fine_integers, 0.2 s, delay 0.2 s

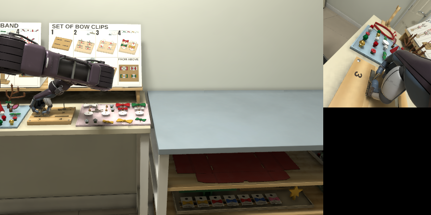R 396 26 25, -15 8 -98, -25 96 12, 5, tips 14 26 91, 15 52 92, 6 36 62, -8 34 55, -18 33 50. Base. Camera -618 -817 578, 88 28 -38, 31 -95 3
39619,2600,2495,3891,-29690,-1573,549,1436,2623,9050,1478,5234,9172,553,3629,6201,-803,3430,5492,-1827,3312,4968,0,0,0

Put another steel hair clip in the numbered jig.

39606,2528,4621,2663,-29955,-1258,522,1418,2601,9008,1474,5273,9137,551,3635,6218,-805,3438,5448,-1770,3315,4907,0,3,-1
